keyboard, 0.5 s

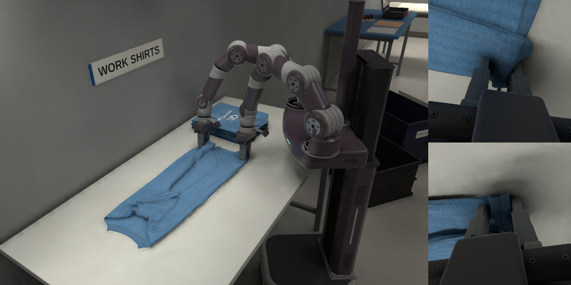R -86 889 1506, -7 99 -12, 55 14 82, 33. L 106 889 1392, -7 99 -12, 54 14 83, 28. Base. Camera 904, -2 50 86, 100 4 0

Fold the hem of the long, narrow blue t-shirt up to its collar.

R> a2 s3 k1 x5 L> a1 s3 x6
